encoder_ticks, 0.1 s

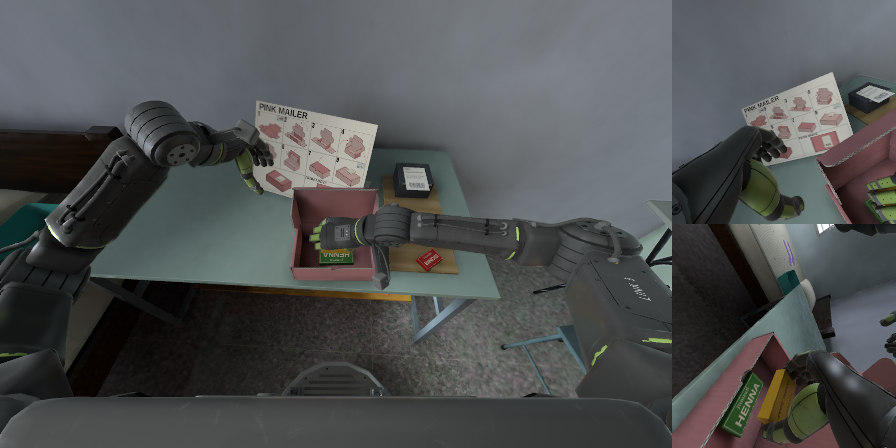R joints 64 35 -90 112 46 -42 -11, 439 0 893, 43 1 -90, 2 100 2, 73, tips 15 3 125, 21 92 126, 4 92 125, -13 88 122, -28 90 109. L joints 53 45 -39 120 49 -85 52, 504 162 1079, 10 -22 -97, -99 7 -12, 64, tips 15 -7 124, 21 -86 125, 4 -87 125, -13 -87 122, -27 -88 110. Torso joints 473. Base. Head 0 53. Camera 98 1 1434, 61 0 -80, 0 -100 0
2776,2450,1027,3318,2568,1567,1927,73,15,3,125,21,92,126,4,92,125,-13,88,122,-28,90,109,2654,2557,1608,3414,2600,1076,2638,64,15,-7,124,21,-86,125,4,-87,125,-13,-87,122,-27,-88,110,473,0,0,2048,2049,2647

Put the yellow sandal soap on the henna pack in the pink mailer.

2769,2445,1025,3302,2564,1576,1923,58,15,12,126,21,88,126,4,86,125,-13,88,122,-28,90,109,2654,2557,1608,3414,2600,1076,2638,65,15,-7,124,21,-86,125,4,-87,125,-13,-88,122,-27,-88,110,473,0,0,2048,2049,2646
